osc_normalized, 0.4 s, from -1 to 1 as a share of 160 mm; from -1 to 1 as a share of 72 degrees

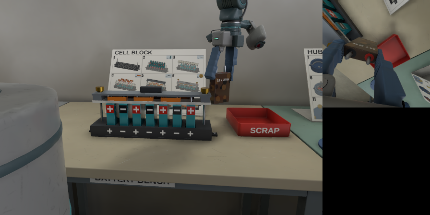R 477 -595 975, -1 1 -100, 44 -90 -1, 73. Base. Camera -311 -275 1079, 96 -11 -25, -12 -99 -1

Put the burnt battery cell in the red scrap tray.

[-0.084, -0.218, -0.027, -0.004, -0.004, 0.619, -0.40, 0.000, 0.000, 0.000]
